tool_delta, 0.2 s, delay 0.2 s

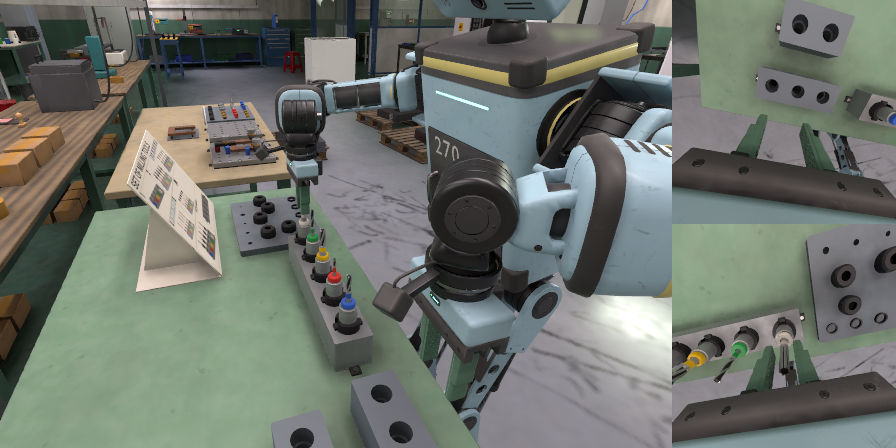R -75 406 828, 0 100 0, -31 0 95, 26. L 122 355 309, 0 100 0, -31 0 95, 46. Base. Camera 1413, 0 48 88, 100 -1 0

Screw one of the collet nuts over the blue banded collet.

R505525440501500510530 L500500500500500500500 B500500500
